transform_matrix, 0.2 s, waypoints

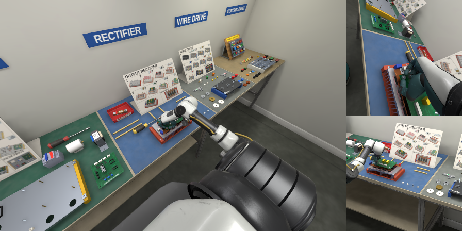R 423 -316 81, 5 5 -100, 67 74 7, 7, tips 18 31 106, 18 62 108, 7 43 74, -10 40 66, -21 39 59. Base. Head -40 48. Camera 51 -57 699, 51 -43 -74, -64 -77 0
matrix: -0.738 0.673 0.052 0.423 0.675 0.736 0.053 -0.316 -0.003 0.074 -0.997 0.081; gripper: 0.007; thumb: 0.018 0.031 0.106; index: 0.018 0.062 0.108; middle: 0.007 0.043 0.074; ring: -0.010 0.040 0.066; little: -0.021 0.039 0.059
base: 0.000 0.000 0.000
head: -0.696 0.835

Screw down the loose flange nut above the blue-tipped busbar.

matrix: -0.956 0.292 0.021 0.424 0.293 0.953 0.082 -0.313 0.004 0.084 -0.996 0.080; gripper: 0.006; middle: 0.007 0.043 0.073
base: 0.000 0.000 -0.001
